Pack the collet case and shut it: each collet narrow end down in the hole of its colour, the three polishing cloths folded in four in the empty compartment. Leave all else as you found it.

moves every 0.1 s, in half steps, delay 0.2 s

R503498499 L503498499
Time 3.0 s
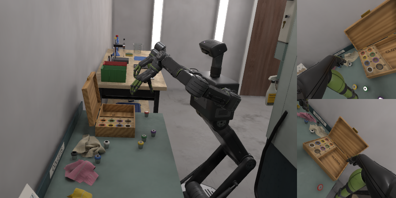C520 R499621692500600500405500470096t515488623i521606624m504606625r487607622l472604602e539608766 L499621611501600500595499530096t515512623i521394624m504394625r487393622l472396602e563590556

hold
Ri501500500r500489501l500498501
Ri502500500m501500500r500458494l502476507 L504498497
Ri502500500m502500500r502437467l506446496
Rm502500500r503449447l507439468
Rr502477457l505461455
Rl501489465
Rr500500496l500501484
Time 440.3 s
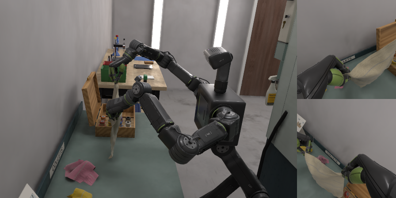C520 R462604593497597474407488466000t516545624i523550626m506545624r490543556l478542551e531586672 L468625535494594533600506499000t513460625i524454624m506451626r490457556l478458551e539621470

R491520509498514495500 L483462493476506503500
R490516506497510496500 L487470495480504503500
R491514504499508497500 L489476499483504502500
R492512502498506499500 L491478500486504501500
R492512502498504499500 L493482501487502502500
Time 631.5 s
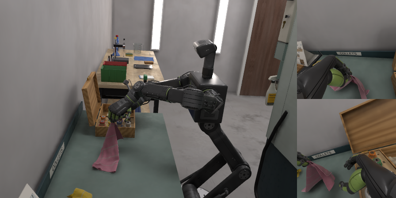C520 R471664604485557419403508524046t515516624i523577625m507578625r490540566l479539560e512647712 L462647568474595519574507567000t515459624i524452625m505457624r490458556l478458551e553595528

L504496502500498500500
hold
hold
L501498503
hold
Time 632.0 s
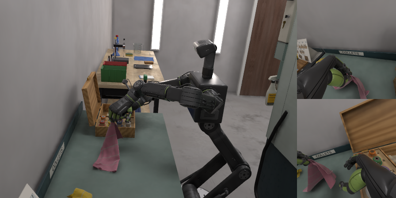C520 R472664603485557419403508524046t515516624i523577625m507578625r490540566l479539560e512647711 L462647568473595518571507570000t515459624i524452625m505457624r490458556l478458551e553594529

hold
hold
hold
hold
hold
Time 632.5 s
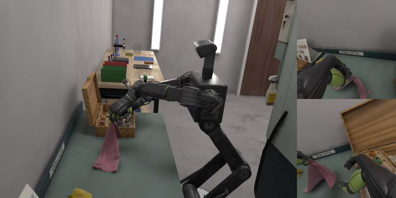C520 R472664604485557419403508524046t515516624i523577625m507578625r490540566l479539560e512647711 L462647569473595518571507570000t515459624i524452625m505457624r490458556l478458551e553594529

hold
hold
hold
hold
hold
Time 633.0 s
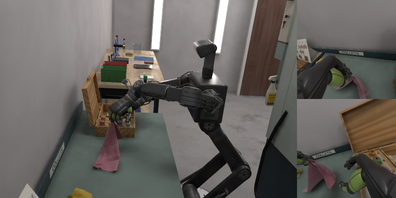C520 R472664604485557419403508524046t515516624i523577625m507578625r490540566l479539560e512647711 L462647568473595518571507570000t515459624i524452625m505457624r490458556l478458551e553594529

hold
hold
hold
hold
hold
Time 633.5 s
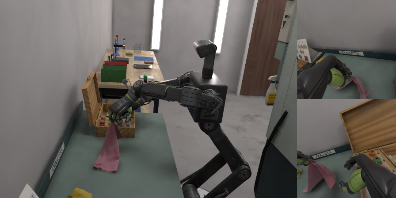C520 R472664604485557419403508524046t515516624i523577625m507578625r490540566l479539560e512647711 L462647568473595518571507570000t515459624i524452625m505457624r490458556l478458551e553594529

R499494488498502499500t500498500i500502500m500502500
R498492474498504499500
R498490467500506500500
R497492469500506500500
R498490470500506500500
R497490471498506499500e493480462
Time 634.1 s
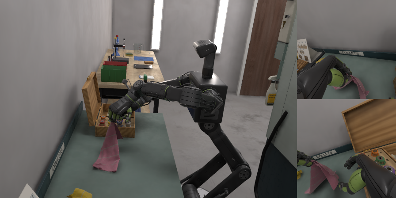C520 R471662598483557420404509527049t515515624i524579625m507579625r490540566l479539560e511647704 L462647568473595518571507570000t515459624i524452625m505457624r490458556l478458551e553594529

R496492470498506499500e490466463
R496494470498506499500e491462466 L503496504
R495498472500504500500e495468468
R492504473e499484463
R492510473500502500500e504498468
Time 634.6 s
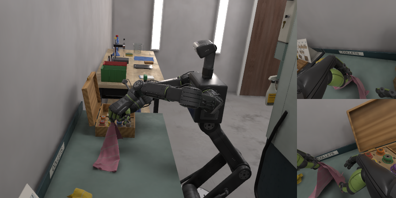C520 R469661589479556420406510532050t515515624i524579625m507580625r490540566l479539560e509639694 L462647569473595518571507570000t515459624i524452625m505457624r490458556l478458551e553594529

R493514476e505504471
R492516477e503492474
R491516479e501482473
R494510485
R498506492
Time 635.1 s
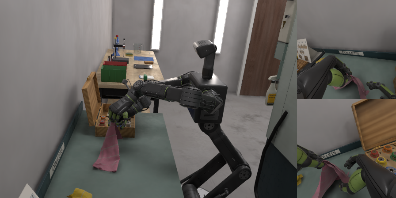C520 R466665581478557421406510533050t515515624i524579625m507580625r490540566l479539560e510637687 L462647569473595518571507570000t515459624i524452625m505457624r490458556l478458551e553594529

hold
hold
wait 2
R502500501t500506500i500496500m500495500
hold
R501500498i500496500m500495500
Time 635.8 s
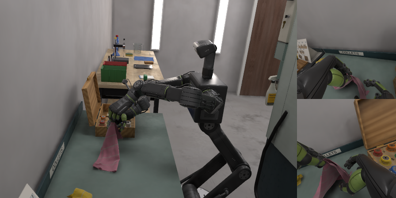C520 R465667579478557421406510533049t515515624i524579625m507579625r490540566l479539560e510637685 L462647569473595518571507570000t515459624i524452625m505457624r490458556l478458551e553594529

R501500498t500504500i500496500m500495500
R501500498t500503500i500496500m500495500
R500500500t500503500i500496500m500495500
Rt500503500i500497500m500495500
Rt500503500i500496500m500495500
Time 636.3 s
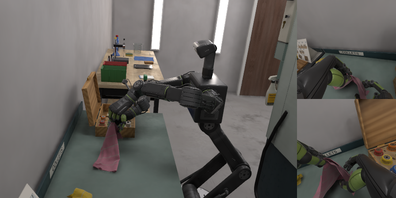C520 R465668578478557421406510533034t515522624i523572625m507571625r490540566l479539560e511637684 L462647569473595518571507570000t515459624i524452625m505457624r490458556l478458551e553594529

Rt500503500m500495500
Rt500504500i500497500m500495500
Ri500497500m500495500
Rt500504500i500497500m500495500
Rt500504500i500497500m500495500
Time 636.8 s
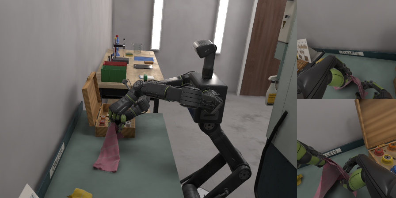C520 R465668578478557421406510533024t515527624i523567625m506563625r490540566l479539560e511637684 L462647569473595518571507570000t515459624i524452625m505457624r490458556l478458551e553594529

Rt500504500i500497500m500495500
Rt499504500i500497500m500495500
Rt499504500i500496500m500495500
Rt500504500m500495500
Rt500504500i500496500m500495500
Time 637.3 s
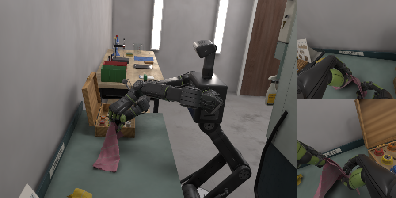C520 R465668578478557421406510533012t515532624i523562625m507555625r490540566l479539560e511637684 L462647569473595518571507570000t515459624i524452625m505457624r490458556l478458551e553594529

Rt500504500i500496500m500494500
Rt500504500i500496500m500495500
Rt500505500i500496500
Rt500506500i500496500
Rt500508499i500495500
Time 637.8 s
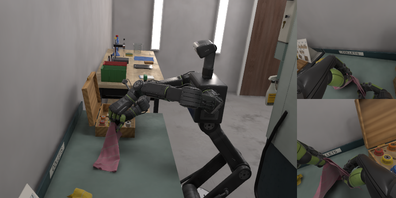C520 R465668578478557421406510533002t515536625i524557625m507549627r490540566l479539560e511637684 L462647569473595518571507570000t515459624i524452625m505457624r490458556l478458551e553594529

Rt500504499i500495500
Ri500494500
Ri499493499
Rt501516496m499492496r500500499l500500499
Rt503528489i496490495m498487492r500500497l500500497
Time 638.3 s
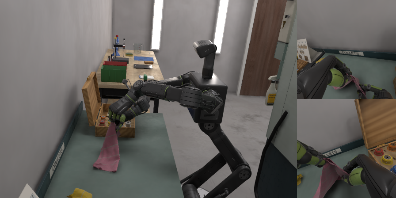C520 R465668578478557421406510533001t515535626i525552626m507550627r490540566l479539560e511637684 L462647569473595518571507570000t515459624i524452625m505457624r490458556l478458551e553594529

Rt504539482i495485492m497481488
Rt505539481m497481488r500500497l501501497
Rr500500497l501501498
Rt505537482r500500497l501501498
Rr500500497l500500498
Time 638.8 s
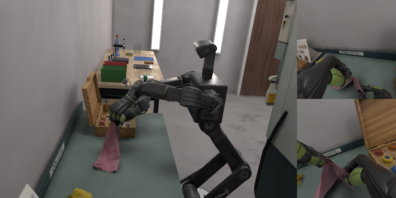C520 R465668578478557421406510533000t514538625i523550625m506551627r490540563l479540557e511637684 L462647569473595518571507570000t515459624i524452625m505457624r490458556l478458551e553594529

Rr500500497l500500498
Rl500500498
Rr500501497l500501498
Rl500501498
R503494504 L502494501500502500500
